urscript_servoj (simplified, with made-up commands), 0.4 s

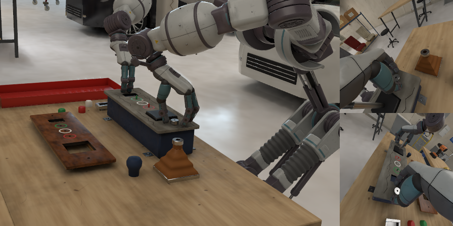R joints 147 37 -125 101 -43 39 129, 708 -39 120, 1 1 -100, 4 100 1, 38, tips 21 29 153, 30 87 155, 5 87 154. L joints -28 134 48 100 115 -104 -167, 639 361 121, 0 1 -100, 87 -50 0, 37, tips 21 -30 153, 30 -86 155, 6 -87 154. Torso joints 348. Base. Camera 1107 1713 606, -30 -90 -31, -95 30 6
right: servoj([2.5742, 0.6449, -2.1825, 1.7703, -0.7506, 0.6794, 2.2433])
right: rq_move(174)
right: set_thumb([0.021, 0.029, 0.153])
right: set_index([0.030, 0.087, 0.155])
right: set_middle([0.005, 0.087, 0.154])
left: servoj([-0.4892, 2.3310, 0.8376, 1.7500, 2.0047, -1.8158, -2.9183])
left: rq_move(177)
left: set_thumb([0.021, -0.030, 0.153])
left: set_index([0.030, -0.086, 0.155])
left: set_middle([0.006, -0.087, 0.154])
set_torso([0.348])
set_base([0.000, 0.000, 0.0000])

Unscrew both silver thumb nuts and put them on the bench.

right: servoj([2.5699, 0.6411, -2.1788, 1.7622, -0.7513, 0.6959, 2.2281])
right: rq_move(191)
right: set_thumb([0.021, 0.028, 0.153])
right: set_index([0.029, 0.078, 0.155])
right: set_middle([0.005, 0.078, 0.154])
left: servoj([-0.4926, 2.3301, 0.8378, 1.7418, 2.0144, -1.8095, -2.9056])
left: rq_move(211)
left: set_thumb([0.021, -0.036, 0.153])
left: set_index([0.030, -0.076, 0.154])
left: set_middle([0.006, -0.079, 0.154])
set_base([0.000, 0.000, -0.0001])
